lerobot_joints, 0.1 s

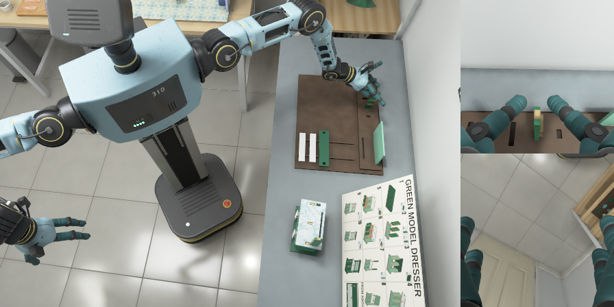R joints 45 102 -26 131 -70 99 125, 314 -354 438, 0 0 -100, 0 100 0, 112, tips 19 -66 131, 19 66 131, -19 66 131, -19 -66 131. L joints 23 93 -104 74 -39 -45 -85, 225 802 169, 51 75 -42, 83 -56 0, 112, tips 18 92 115, 19 -92 115, -19 -18 131, -19 18 131. Torso joints 862. Base. Camera 674 15 1261, -40 13 -91, 46 88 -7
{"right_j1.pos": 45.5, "right_j2.pos": 102.3, "right_j3.pos": -26.1, "right_j4.pos": 131.2, "right_j5.pos": -70.0, "right_j6.pos": 99.1, "right_j7.pos": 125.4, "right_grip.pos": 100, "right_thumb_x.pos": 18.6, "right_thumb_y.pos": -65.9, "right_thumb_z.pos": 131.2, "right_index_x.pos": 18.6, "right_index_y.pos": 65.7, "right_index_z.pos": 131.2, "right_middle_x.pos": -18.6, "right_middle_y.pos": 65.7, "right_middle_z.pos": 131.2, "right_ring_x.pos": -18.6, "right_ring_y.pos": -65.7, "right_ring_z.pos": 131.2, "left_j1.pos": 23.1, "left_j2.pos": 93.2, "left_j3.pos": -103.8, "left_j4.pos": 74.3, "left_j5.pos": -39.2, "left_j6.pos": -44.6, "left_j7.pos": -85.3, "left_grip.pos": 100, "left_thumb_x.pos": 18.5, "left_thumb_y.pos": 91.9, "left_thumb_z.pos": 115.0, "left_index_x.pos": 18.6, "left_index_y.pos": -92.2, "left_index_z.pos": 115.0, "left_middle_x.pos": -18.6, "left_middle_y.pos": -18.5, "left_middle_z.pos": 131.1, "left_ring_x.pos": -18.6, "left_ring_y.pos": 18.4, "left_ring_z.pos": 131.3, "t1.pos": 862.5, "forward.pos": 0.0, "left.pos": 0.0, "turn_left.pos": 0.0}

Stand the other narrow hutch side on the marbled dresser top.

{"right_j1.pos": 45.5, "right_j2.pos": 102.3, "right_j3.pos": -26.0, "right_j4.pos": 131.2, "right_j5.pos": -70.0, "right_j6.pos": 99.1, "right_j7.pos": 125.5, "right_grip.pos": 100, "right_thumb_x.pos": 18.6, "right_thumb_y.pos": -65.8, "right_thumb_z.pos": 131.2, "right_index_x.pos": 18.6, "right_index_y.pos": 65.7, "right_index_z.pos": 131.2, "right_middle_x.pos": -18.6, "right_middle_y.pos": 65.7, "right_middle_z.pos": 131.2, "right_ring_x.pos": -18.6, "right_ring_y.pos": -65.7, "right_ring_z.pos": 131.2, "left_j1.pos": 22.6, "left_j2.pos": 90.7, "left_j3.pos": -104.3, "left_j4.pos": 71.8, "left_j5.pos": -39.0, "left_j6.pos": -45.1, "left_j7.pos": -84.3, "left_grip.pos": 100, "left_thumb_x.pos": 18.1, "left_thumb_y.pos": 92.1, "left_thumb_z.pos": 115.2, "left_index_x.pos": 18.6, "left_index_y.pos": -92.6, "left_index_z.pos": 114.7, "left_middle_x.pos": -18.6, "left_middle_y.pos": -18.4, "left_middle_z.pos": 131.2, "left_ring_x.pos": -18.6, "left_ring_y.pos": 18.4, "left_ring_z.pos": 131.3, "t1.pos": 862.4, "forward.pos": 0.1, "left.pos": -0.1, "turn_left.pos": 0.0}
